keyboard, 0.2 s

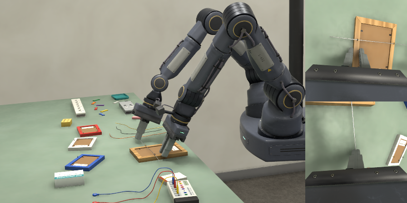R -85 558 1908, -42 89 -18, -85 -45 -26, 0. L 11 556 1695, -44 89 7, -28 -21 94, 15. Camera 582, -1 22 98, 100 5 0

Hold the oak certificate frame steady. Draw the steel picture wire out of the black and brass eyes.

R> a11 r5 w34 L> x6
